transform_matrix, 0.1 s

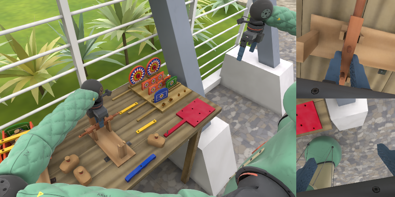R 449 -439 302, 0 0 -100, 0 -100 0, 110. L 747 242 71, 0 0 -100, -100 0 0, 17. Base. Camera 103 526 833, 54 -50 -67, -68 -73 0
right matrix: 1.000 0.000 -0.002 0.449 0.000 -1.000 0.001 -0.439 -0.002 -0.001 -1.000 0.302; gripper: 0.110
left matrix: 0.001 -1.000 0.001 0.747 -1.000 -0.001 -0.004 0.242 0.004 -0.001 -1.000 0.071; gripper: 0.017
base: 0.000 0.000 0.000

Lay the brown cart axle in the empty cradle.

right matrix: 1.000 0.000 -0.002 0.449 0.000 -1.000 0.000 -0.439 -0.002 0.000 -1.000 0.302
left matrix: 0.001 -1.000 0.000 0.747 -1.000 -0.001 -0.003 0.242 0.003 0.000 -1.000 0.070; gripper: 0.028
